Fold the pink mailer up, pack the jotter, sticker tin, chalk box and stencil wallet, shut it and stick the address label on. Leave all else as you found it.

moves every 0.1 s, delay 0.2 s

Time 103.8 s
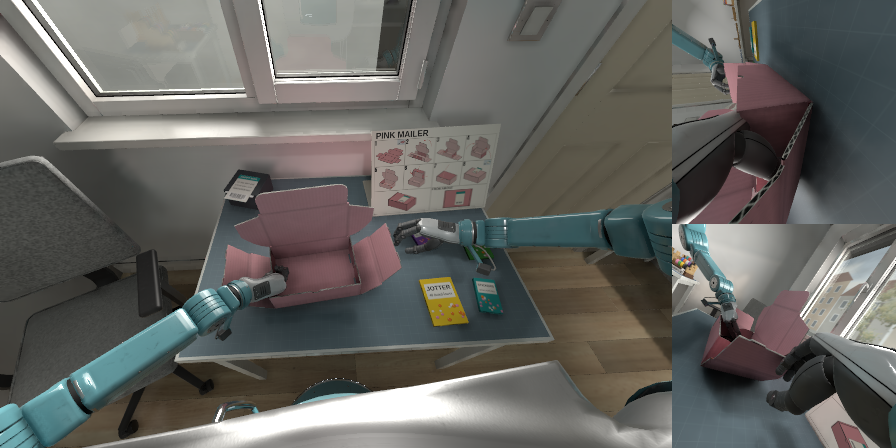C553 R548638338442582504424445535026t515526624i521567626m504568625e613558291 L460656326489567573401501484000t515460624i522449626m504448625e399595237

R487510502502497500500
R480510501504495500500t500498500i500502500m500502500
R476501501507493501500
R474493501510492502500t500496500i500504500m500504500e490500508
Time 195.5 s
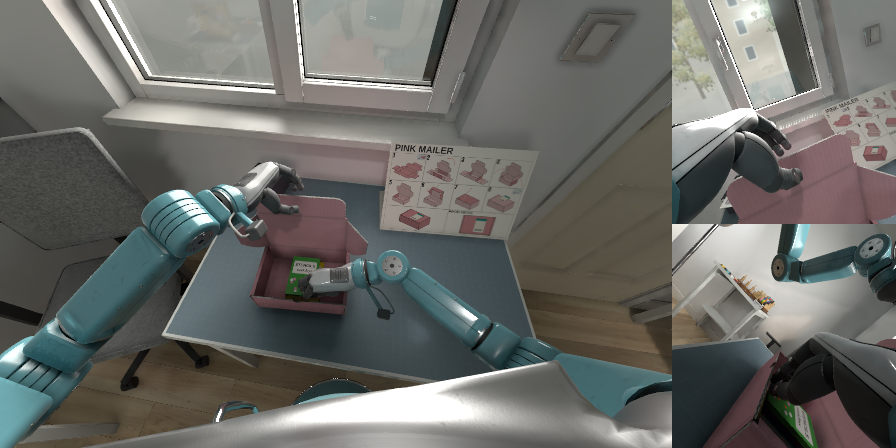C553 R486645306448585505415448494000t515538625i521551626m505550625e580607258 L482593337550581531491540409032t515477624i521430625m504430625e405592255

Rt502518492i498488494m500494497
Rt501513495i499491496m500496498
Rt501503499i500497499m499500500 Lt500499500i500502500m500502500
Rt501500499i501498499m500501500 Lt500496500i500504500m500505500
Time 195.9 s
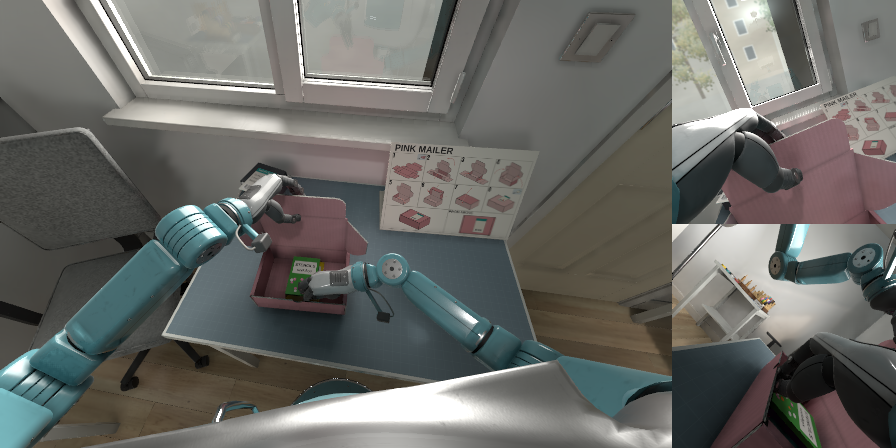C553 R486645306448585505415448494000t514543623i520550625m504549624e580607258 L482597337550581531492540409032t515477624i521430625m504430625e405593253

Ri500498499 Li500504500
Lt500496500i500504500m500505500
Lt500497500i500504500m500505500
Lt500497500i500504500m500505500
